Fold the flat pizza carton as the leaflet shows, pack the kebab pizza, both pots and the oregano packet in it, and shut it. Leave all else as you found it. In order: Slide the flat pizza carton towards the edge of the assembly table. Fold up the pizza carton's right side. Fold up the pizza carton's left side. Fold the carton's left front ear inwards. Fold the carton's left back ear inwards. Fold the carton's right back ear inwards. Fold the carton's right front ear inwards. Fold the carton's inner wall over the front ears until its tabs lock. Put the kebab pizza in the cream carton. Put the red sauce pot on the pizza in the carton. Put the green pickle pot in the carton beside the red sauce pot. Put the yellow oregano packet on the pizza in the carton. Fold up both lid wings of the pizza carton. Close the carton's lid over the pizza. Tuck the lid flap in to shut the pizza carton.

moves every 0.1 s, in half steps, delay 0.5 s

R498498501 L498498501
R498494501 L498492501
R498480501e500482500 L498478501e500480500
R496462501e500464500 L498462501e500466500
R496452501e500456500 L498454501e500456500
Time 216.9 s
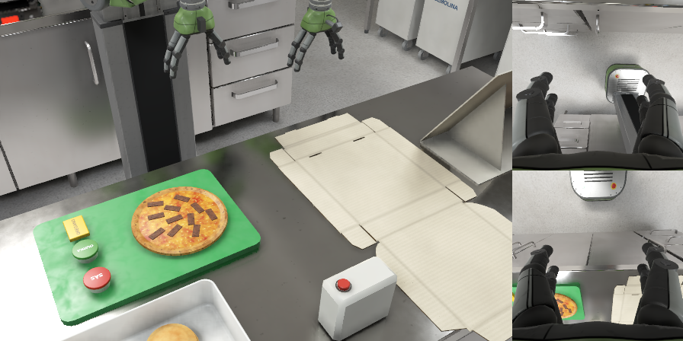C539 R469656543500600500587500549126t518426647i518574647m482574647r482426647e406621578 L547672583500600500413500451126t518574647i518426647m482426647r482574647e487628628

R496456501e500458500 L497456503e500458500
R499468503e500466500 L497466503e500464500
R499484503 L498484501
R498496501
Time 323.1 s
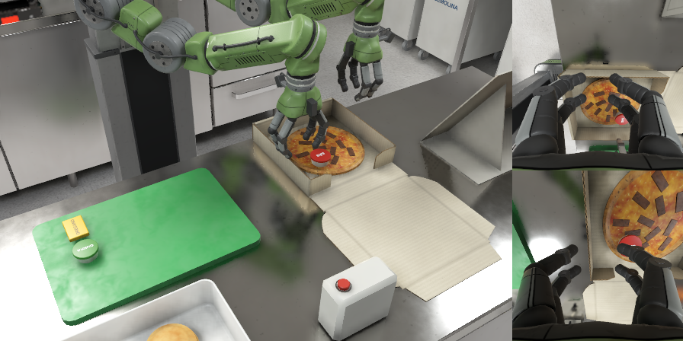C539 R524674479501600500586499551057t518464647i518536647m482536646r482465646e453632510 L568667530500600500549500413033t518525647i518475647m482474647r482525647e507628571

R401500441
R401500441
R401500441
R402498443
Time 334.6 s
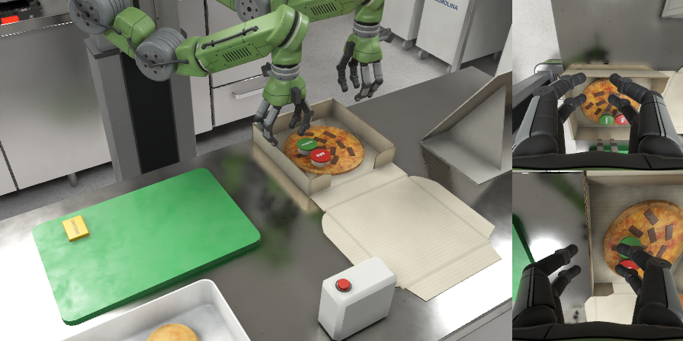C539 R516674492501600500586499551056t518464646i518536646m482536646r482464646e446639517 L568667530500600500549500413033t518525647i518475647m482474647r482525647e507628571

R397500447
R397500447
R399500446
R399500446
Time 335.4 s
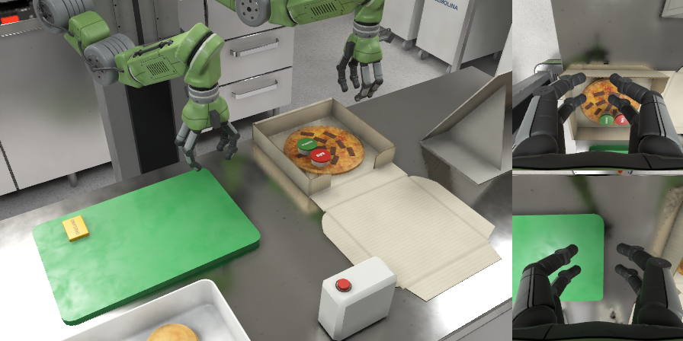C539 R475674469501600501586499551056t518464646i518536646m482536646r482464646e420639517 L568667530500600500549500413033t518525647i518475647m482474647r482525647e507628571

R401500447
R401500447
R401500447
R401500447
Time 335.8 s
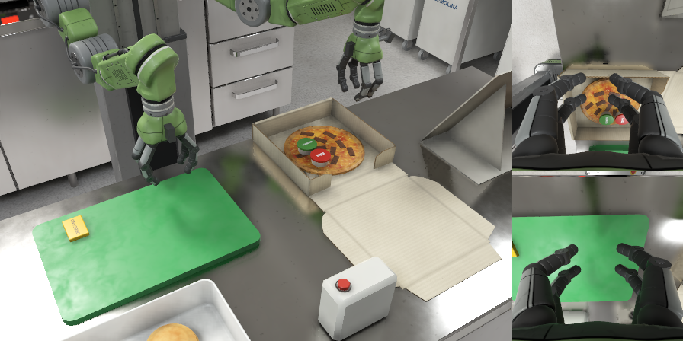C539 R457674459501600501586499551056t518464646i518536646m482536646r482464646e413639516 L568667530500600500549500413033t518525647i518475647m482474647r482525647e507628571

R402498449
R408498454
R441498470
hold
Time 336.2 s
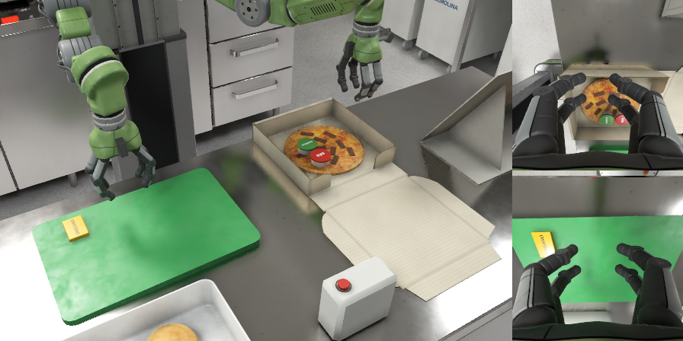C539 R436674448501600501586499551056t518464646i518536646m482536646r482464646e408638514 L568667530500600500549500413033t518525647i518475647m482474647r482525647e507628571

R498498501
hold
hold
hold
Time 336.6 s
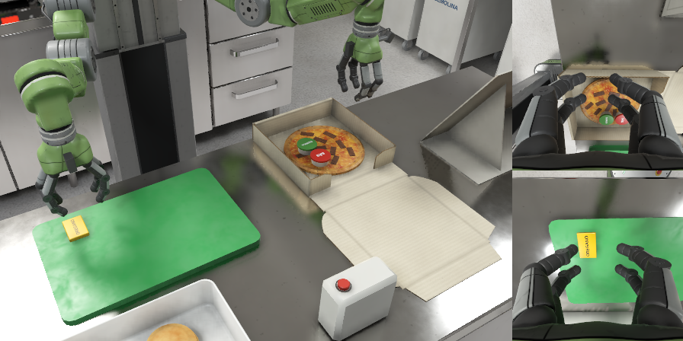C539 R414675436500600501586499551056t518464646i518536646m482536646r482464646e402636507 L568667530500600500549500413033t518525647i518475647m482474647r482525647e507628571

hold
R501500502
hold
hold
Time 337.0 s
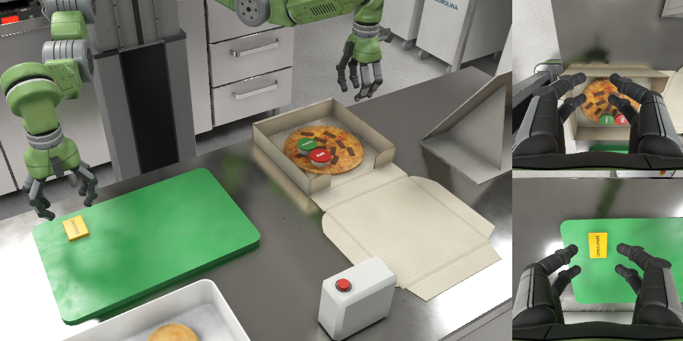C539 R413674435500600500586500551056t518464646i518536646m482536646r482464646e403636507 L568667530500600500549500413033t518525647i518475647m482474647r482525647e507628571

hold
R498526501e500510506
R498554501
R501562502499500498500
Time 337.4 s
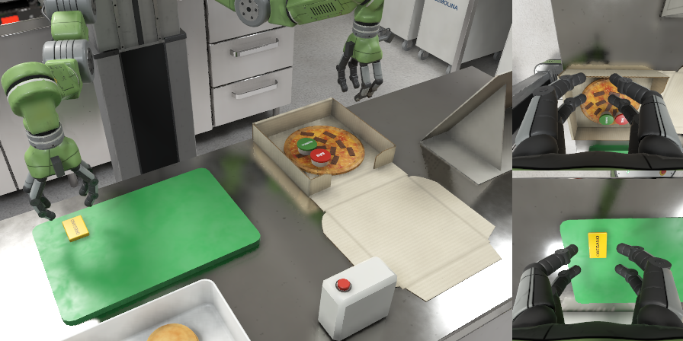C539 R413675435500600500586500551056t518464646i518536646m482536646r482464646e403636507 L568667530500600500549500413033t518525647i518475647m482474647r482525647e507628571

R500550500497500499500
R498538501
R499528503
R499514503
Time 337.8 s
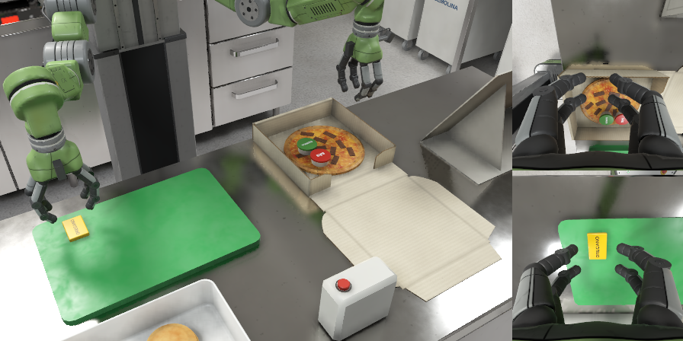C539 R413678435500600501586500551056t518464646i518536646m482536646r482464646e403637508 L568667530500600500549500413033t518525647i518475647m482474647r482525647e507628571

R501504502
hold
Rt500502500i500497500m500497500r500503500
Rt500504500i500495500m500495500r500505500
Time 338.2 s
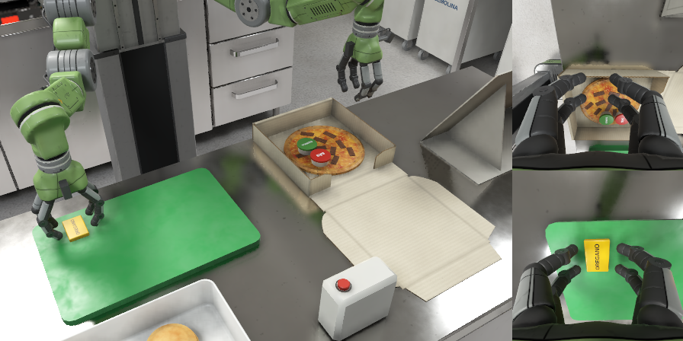C539 R413689435500600500586500551056t518464646i518536646m482536646r482464646e402643509 L568667530500600500549500413033t518525647i518475647m482474647r482525647e507628571

Rt500504500
Rt500504500i500495500m500495500r500505500
Rt500504500i500495500m500495500r500505500
Rt500504500i500495500r500505500
Rt500504500i500495500m500496500r500505500
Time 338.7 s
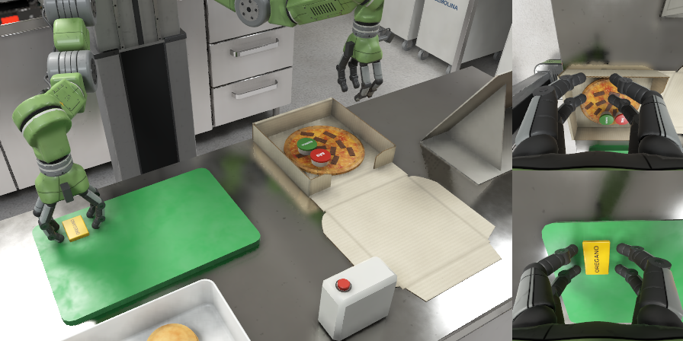C539 R414690435500600500586500551053t518465646i518535646m482535646r482465646e402644510 L568667530500600500549500413033t518525647i518475647m482474647r482525647e507628571

Rt500504500i500495500m500496500r500505500
Rt500501500i500500501m500500501r500499500
Rt500502500i500495499m500495499r500505499
Rt500506498i500489497m500490497r500510497
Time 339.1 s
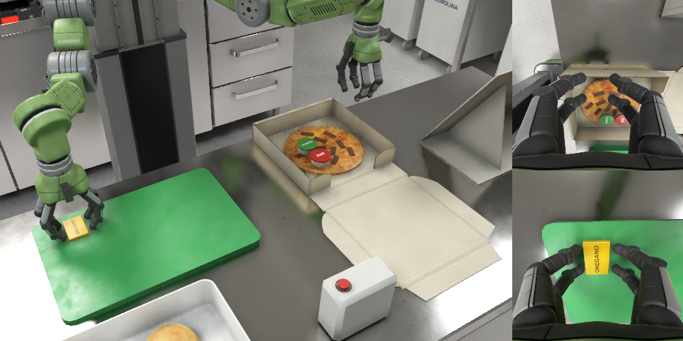C539 R414690435500600500586500551044t518470646i518529647m482529646r482471646e402644510 L568667530500600500549500413033t518525647i518475647m482474647r482525647e507628571

Rm500490497r500511497
R499496503
R499472503
R498448501
R498434501
R499438503
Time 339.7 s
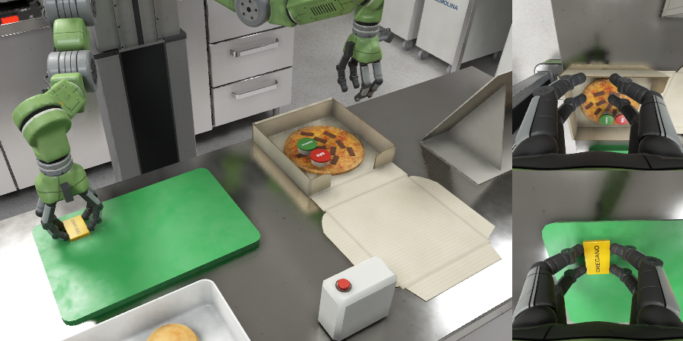C539 R414690435500600500586500551035t518473646i518525647m482526646r482474646e402644510 L568667530500600500549500413033t518525647i518475647m482474647r482525647e507628571

R499460503e500472494
Re501484496
hold
hold
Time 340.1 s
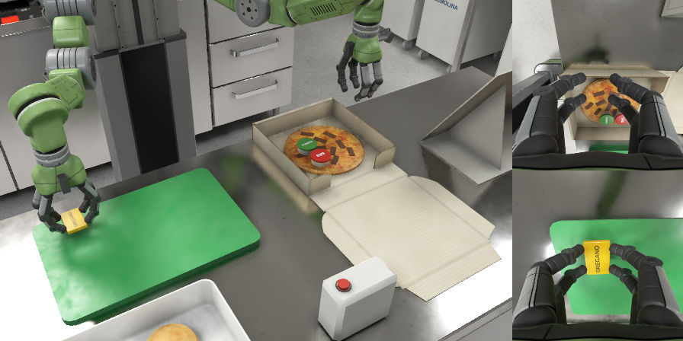C539 R414681435500600499586500551035t518474646i518525647m482526646r482474646e402640509 L568667530500600500549500413033t518525647i518475647m482474647r482525647e507628571

R537498527
R575498552
R592498565
R593496567
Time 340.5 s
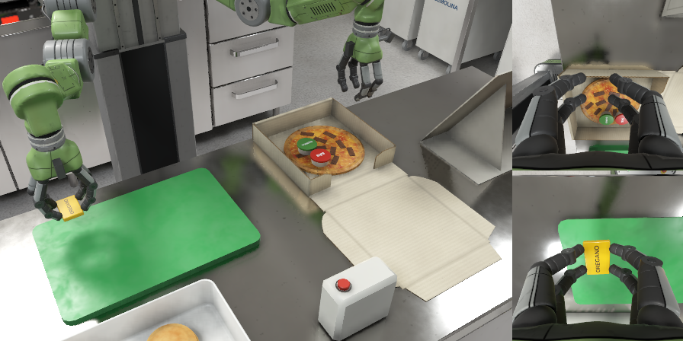C539 R414676435500600500586500551035t518474646i518525647m482526646r482474646e402636508 L568667530500600500549500413033t518525647i518475647m482474647r482525647e507628571

R591498568
R590500564
R589500562
R590498564
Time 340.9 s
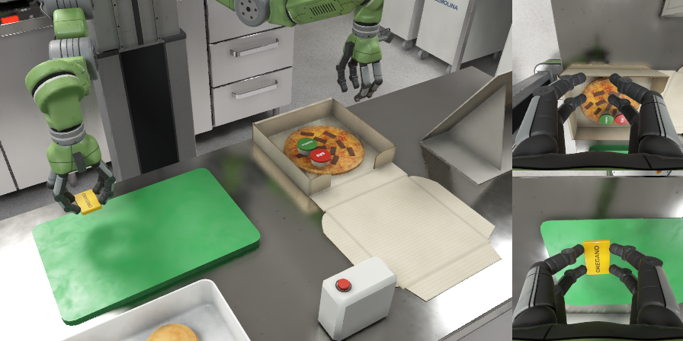C539 R426676443500600499586500551035t518473646i518525647m482526646r482474646e405638514 L568667530500600500549500413033t518525647i518475647m482474647r482525647e507628571

R591498566
R590498564
R590498564
R592496563
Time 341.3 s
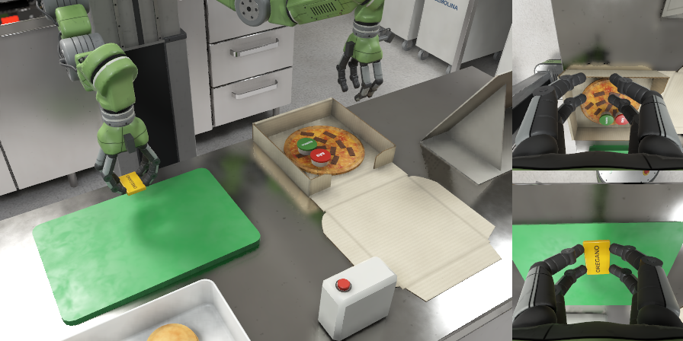C539 R446676457500600499586501551035t518473646i518525647m482526646r482474646e408639520 L568667530500600500549500413033t518525647i518475647m482474647r482525647e507628571

R592498563
R590498564
R590496564
R590496564
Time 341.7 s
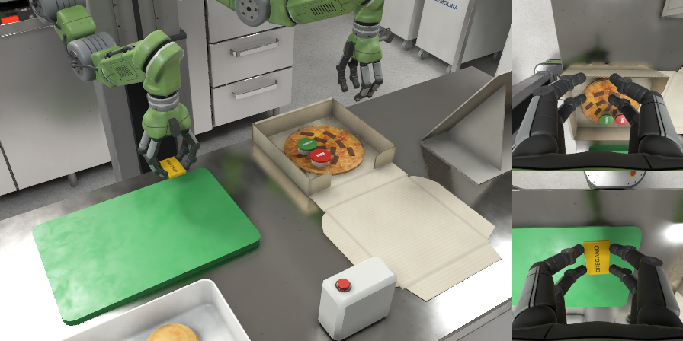C539 R465676470499600499586501551035t518473646i518525647m482526646r482474646e414640521 L568667530500600500549500413033t518525647i518475647m482474647r482525647e507628571

R589496562
R589498562
R590498564
R589496562
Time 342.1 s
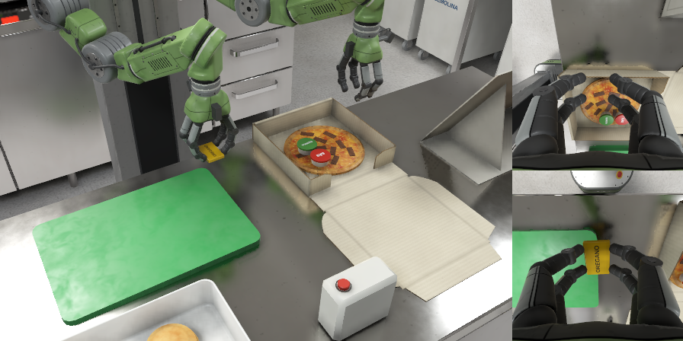C539 R482676482499600499586501551035t518473646i518525647m482526646r482474646e421641521 L568667530500600500549500413033t518525647i518475647m482474647r482525647e507628571

R589494562
R589496562
R589496562
R585498557
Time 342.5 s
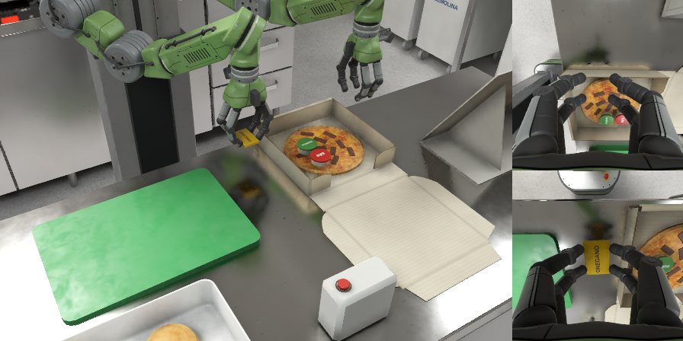C539 R502676496499600499586501551035t518473646i518525647m482526646r482474646e433640522 L568667530500600500549500413033t518525647i518475647m482474647r482525647e507628571

R572510549
R554528539
R531546521
R511558507
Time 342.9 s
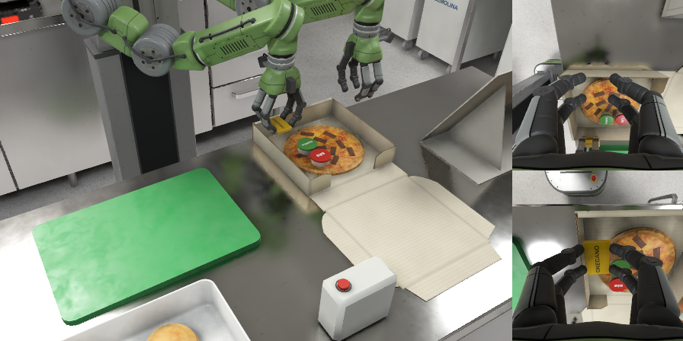C539 R524675511499600499586501551035t518474646i518525647m482526646r482474646e452636526 L568667530500600500549500413033t518525647i518475647m482474647r482525647e507628571

R499554498
R497542497t500504499i500493498m500493498r500507498
R497522497t500501500i500498500m500498500r500502500
Rt500499500i500501500m500501500r500499500
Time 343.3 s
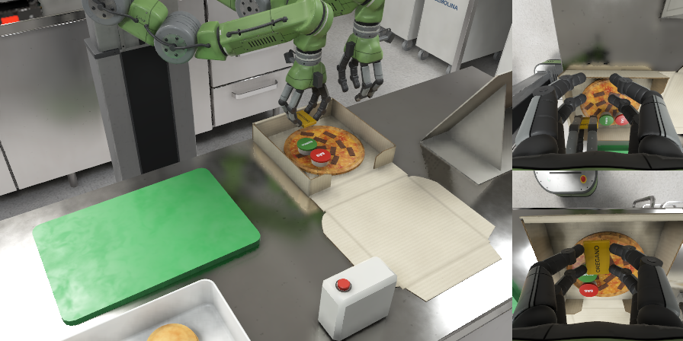C539 R536681519499600499586501551035t518474646i518525647m482526646r482475646e461631529 L569667530500600500549500413033t518525647i518475647m482474647r482525647e507628571

Rt500499500i500501500m500501500r500499500
Rt500498500i500502500m500502500r500498500
Rt500498500i500502500m500503500r500498500
Rt500495500i500507500m500507500r500493500
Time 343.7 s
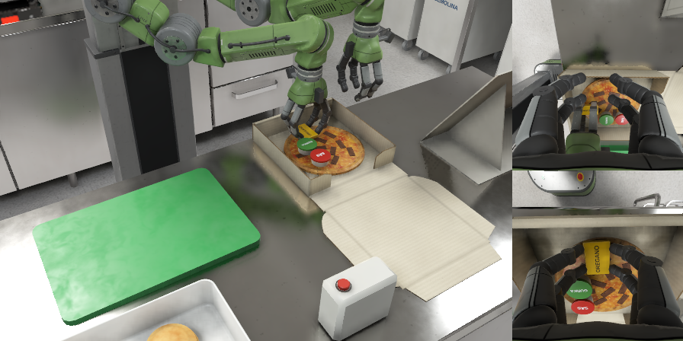C539 R536690519500600500586500551036t518473646i518525647m482526646r482474646e460633529 L568667530500600500549500413033t518525647i518475647m482474647r482525647e507628571

Rt500494500i500509500m500510500r500490500
Rm500510500r500489500
Rm500508501r500491501
R498492501t500502501i500496500m500499501r500501501
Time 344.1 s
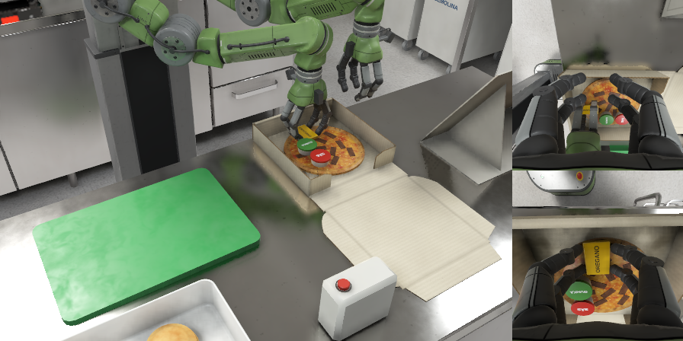C539 R536690519500600500586500551041t518471646i518527647m482528646r482472646e460633529 L568667530500600500549500413033t518525647i518475647m482474647r482525647e507628571

R498456501t500504501m500496501r500504501
R495418498t500505500i500495500m500495500r500509500
R483410476501500497500t500505500i500495500m500495500r500505500
R468426452501500496500m500495500r500505500
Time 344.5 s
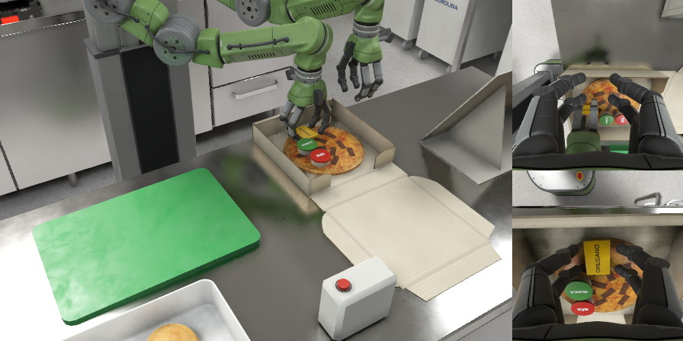C539 R536690519500600500586500551054t518465646i518535647m482536646r482464646e460633529 L568667530500600500549500413033t518525647i518475647m482474647r482525647e507628571

R455452431500500494500t500501500m500498500
R448472416500500494500t500505498i500493498m500493498r500508498
R443484410502500493500t500500499i500500499m500498500r500501500
R443486410502500493500t500499500i500501500m500499500
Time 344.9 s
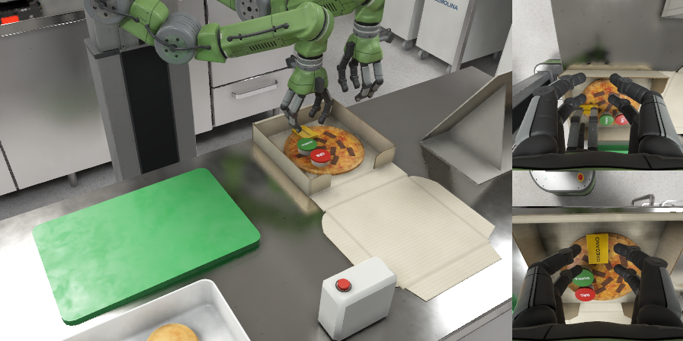C539 R536679518501600500586500551045t518470647i518531647m482534647r482468647e460632529 L569667530500600500549500413033t518525647i518475647m482474647r482525647e507628571

R444486411500500494500i500503501
R446486411500500494500t500499501r500499500 L492498496
R446486411499500492500 L466500469
R444488411499500492500 L435504440497500499500
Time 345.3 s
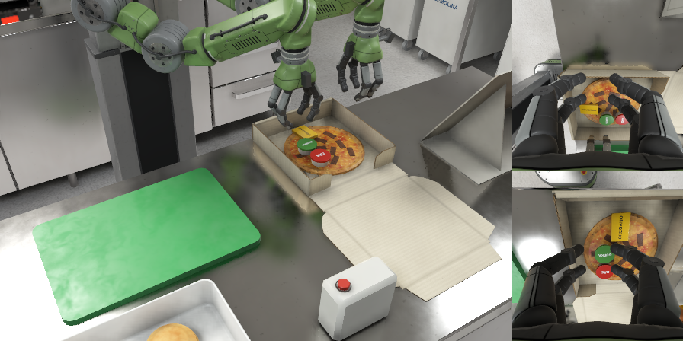C539 R526670501507600501586494551035t518474646i518525646m482527646r482474646e452635521 L568667530500600500549500413033t518525647i518475647m482474647r482525647e507628571

R444486411499500492500 L419506424
R444486411500500494500 L416506423497500499500
R444486411500500494500 L418506423495500498500
R446488411499500492500 L420506422e483512481
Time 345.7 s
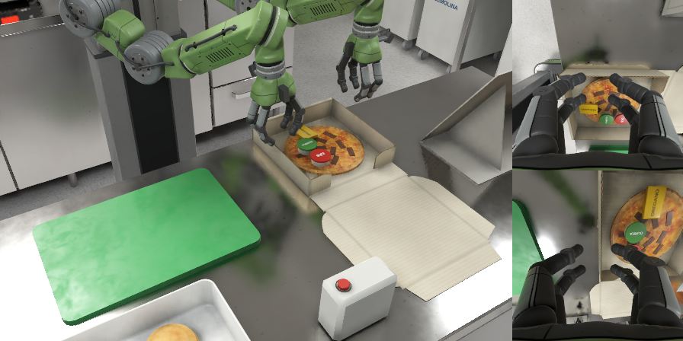C539 R515668482513599501585489551040t518472647i518528647m482528646r482472647e444638513 L566667528500600500549500413033t518525647i518475647m482474647r482525647e506628570

R446486411499502492500 L421508424496498499500
R446486413501502491500 L419506426496498499500
R445486413501500491500 L413502433
R445488413499500492500 L408498447496500499500
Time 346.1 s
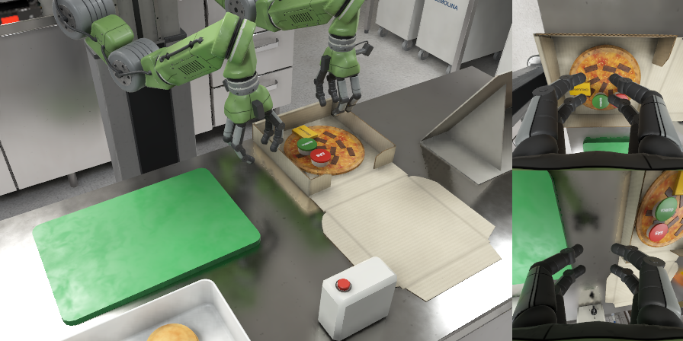C539 R503665463518598502584484552040t518472647i518528647m482528646r482472647e438637505 L549669511502600498549497413033t518525647i518475647m482474647r482525647e499629568

R445486413499500492500 L402488479492500496500
R445484413499500492500 L396480513490500497500e462510543
R445484415499500492500e489488468 L397474540490500497500e463516559
R450486422500500494500 L402472553492500496500
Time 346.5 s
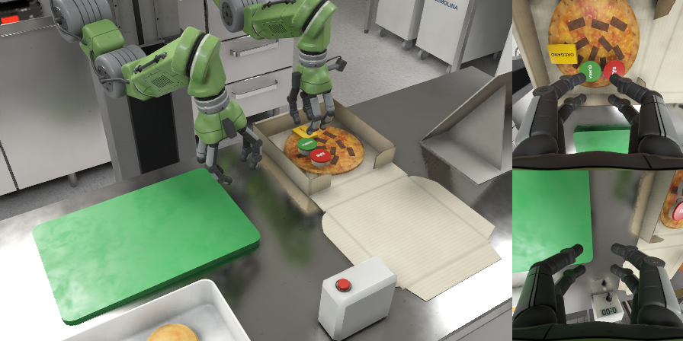C539 R493662443525597503583478551040t518472647i518528647m482528646r482472647e433636495 L532670495503600496550495414033t518525647i518475647m482474647r482525647e496630564

R468490450e490478470 L408472557492500496500e477508567
R489494481 L408472557493500498500
L408474557493500498500
R501498504497502499500 L415474555495500498500
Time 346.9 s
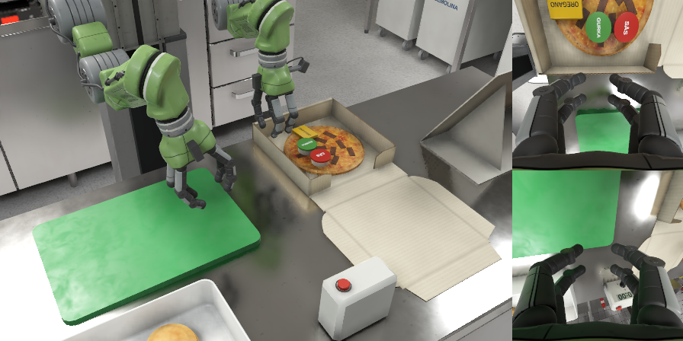C539 R483660427530595503582473551040t518472647i518528647m482528646r482472647e429633487 L514667494506599491550489414033t518525647i518475647m482474647r482525647e490630568

L447484535497500499500
L480494515
R501498502
hold
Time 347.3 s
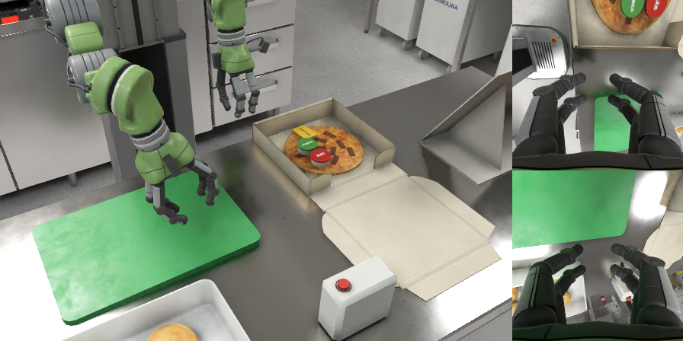C539 R477659417532595504581471551040t518472647i518528647m482528646r482472647e426629480 L493661505509598484550482415033t518525647i518475647m482474647r482525647e484633583

hold
hold
hold
L498500505
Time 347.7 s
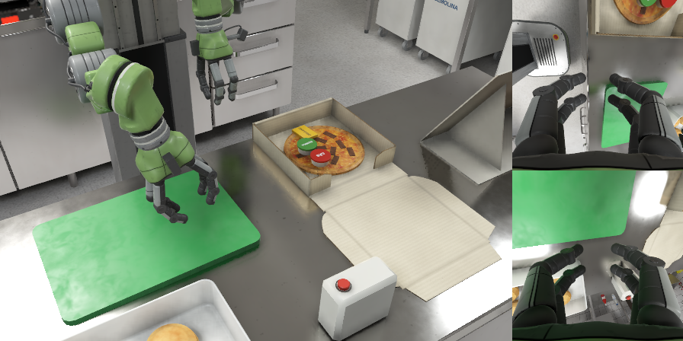C539 R477659418532595502581471551040t518472647i518528647m482528646r482472647e426630480 L484659511511598482550479416033t518525647i518475647m482474647r482525647e485630591

R499498503
R499498503
hold
hold
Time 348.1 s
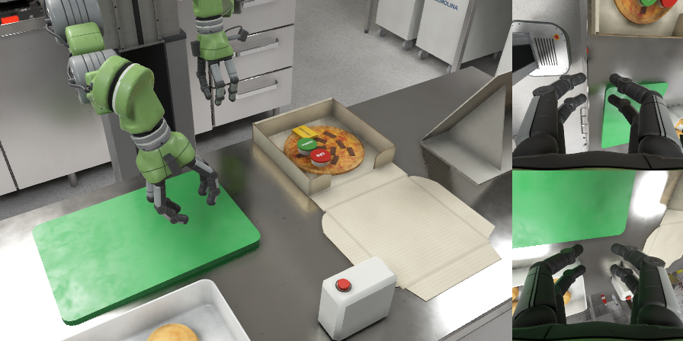C539 R477659418532595502581471551040t518472647i518528647m482528646r482472647e426630480 L484659511510598482550480416033t518525647i518475647m482474647r482525647e485630591

R499502503 L501502502
R499516503e501516497 L499516503e499518498
R499534503e501532497 L499534503e499536498
R499544503e501542497 L501544502e500544500
R501542502e501542497 L501542502e500544500
R501536502e501538497 L499536503e499540498
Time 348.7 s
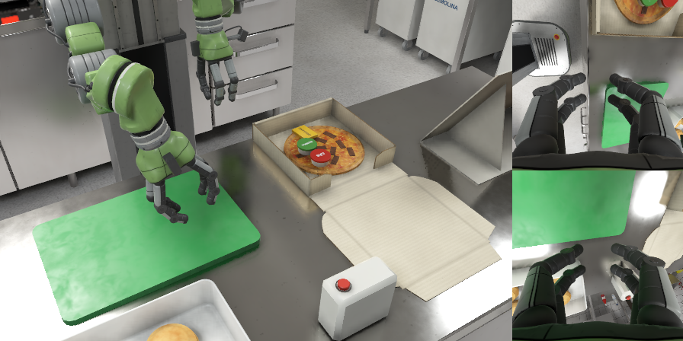C539 R477659418532595502581471551040t518472647i518528647m482528646r482472647e426630480 L484659511510598482550480416033t518525647i518475647m482474647r482525647e485630592

R499520503e501524497 L499520503e499526498
L499506503
hold
hold
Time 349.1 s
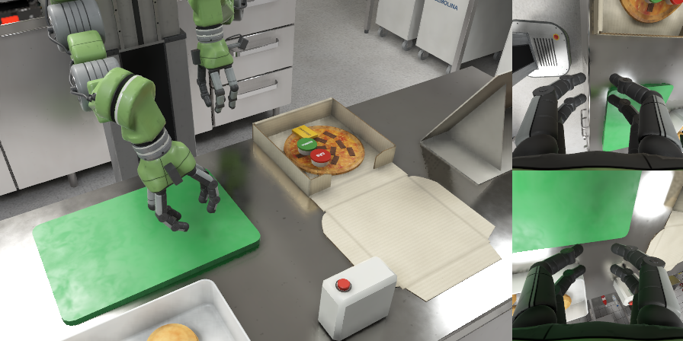C539 R477666418532595503581471551040t518472647i518528647m482528646r482472647e426638480 L484667511510598482550480416033t518525647i518475647m482474647r482525647e485639592

hold
hold
B500503500
B501513500
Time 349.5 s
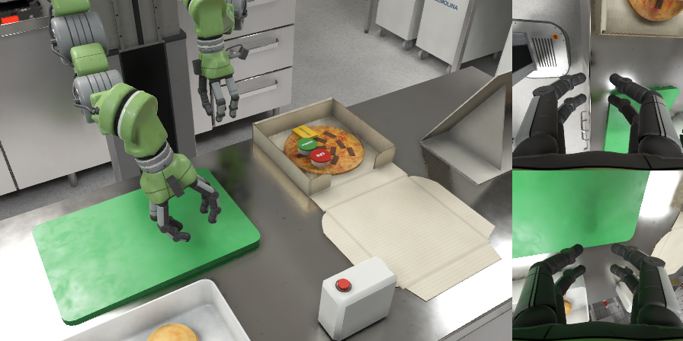C539 R477670418532595503581471551040t518472647i518528647m482528646r482472647e426641480 L484670511510598482550480416033t518525647i518475647m482474647r482525647e485642592

B502526500
B502538501
B502547501
B503555501
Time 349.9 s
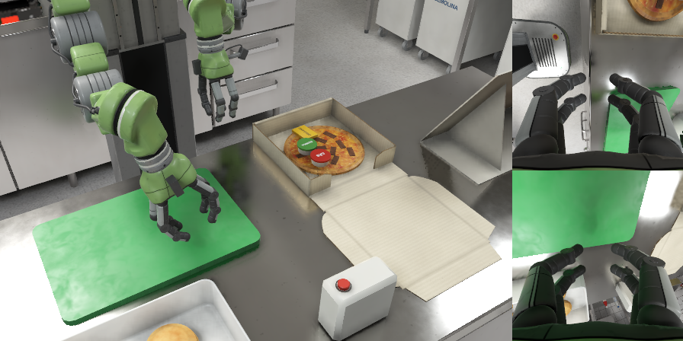C539 R477670418532595502581471551040t518472647i518528647m482528646r482472647e426641480 L484670511510598482550480416033t518525647i518475647m482474647r482525647e485642591

B504560501
B504561501
B503558501
B503553501
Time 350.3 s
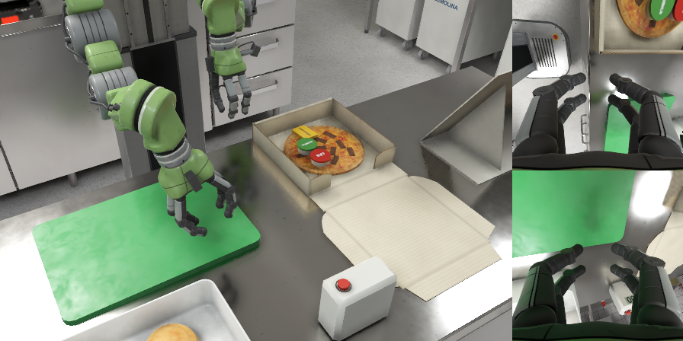C539 R490670424533595503581471551040t518472647i518528647m482528646r482472647e439641487 L497670517511598483550480416033t518525647i518475647m482474647r482525647e498642599

B502546501
B502537501
B501526501
B501513501
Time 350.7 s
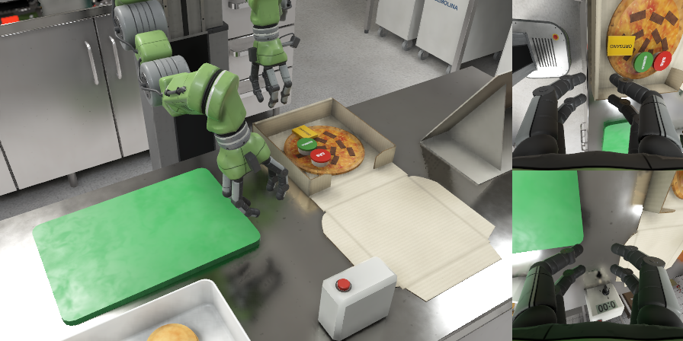C539 R514670436532595503581471551040t518472647i518528647m482528646r482472647e462641498 L521671529510598482550480416033t518525647i518475647m482474647r482525647e520642610

hold
hold
hold
hold
